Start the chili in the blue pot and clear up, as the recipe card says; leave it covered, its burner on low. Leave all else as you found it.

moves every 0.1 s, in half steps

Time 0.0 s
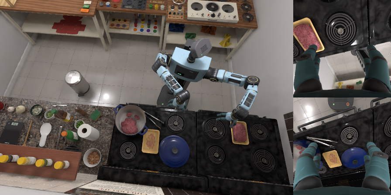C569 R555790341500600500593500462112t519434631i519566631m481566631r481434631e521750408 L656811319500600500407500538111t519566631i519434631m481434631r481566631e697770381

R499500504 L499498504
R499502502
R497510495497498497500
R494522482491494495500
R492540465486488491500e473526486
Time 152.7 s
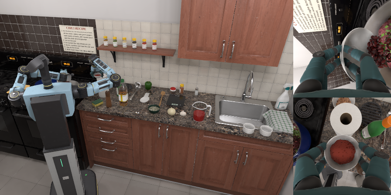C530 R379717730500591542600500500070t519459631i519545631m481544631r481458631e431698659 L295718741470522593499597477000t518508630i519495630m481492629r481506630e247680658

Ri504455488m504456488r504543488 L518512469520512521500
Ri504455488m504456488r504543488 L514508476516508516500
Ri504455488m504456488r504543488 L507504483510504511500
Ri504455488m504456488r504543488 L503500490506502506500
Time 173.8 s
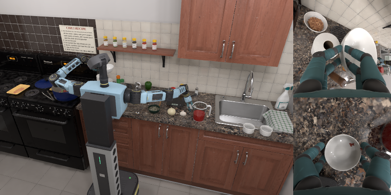C530 R603783689539592499500499400090t519448631i519554631m481553631r481449632e539715628 L381707746554568550582446484000t518508630i519496629m481492629r481506630e304701667

Rt499492500i500505500m500506500r500492499
hold
Rt500501501m500498500
Li500533474r500465472
Rt500501500
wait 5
R497498498
R496498500
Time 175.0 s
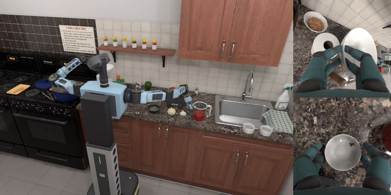C530 R603783689539592499500499400095t519445631i519556631m481556631r481444631e539715628 L381707746554568550582446484000t518508630i519495629m481492629r481506630e304701667

hold
R497498498
hold
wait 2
R498482496
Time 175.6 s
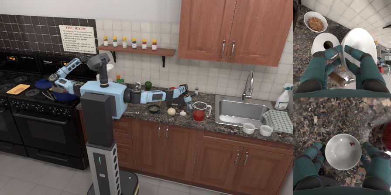C530 R602783689539592499500499400095t519445631i519556631m481556631r481444631e539715628 L381707746554568550582446484000t518508630i519495629m481492629r481506630e304701667

R498464496
R497430498502500501500
R487410502502496501500t500494500i500505500m500505500r500495500
R458416517503484499500t500489500i500510500m500510500r500490500
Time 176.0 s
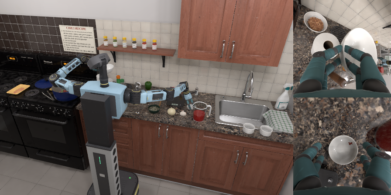C530 R602774690538592500500500400098t519443631i519557631m481557631r481443631e541711625 L381707746554568550582446484000t518508630i519495629m481492629r481506630e304701667

R422440533502470497500t500491500e516472465
R393468551503458495500m500506500e511480465
R377482560506452494500
R370490563506450494500
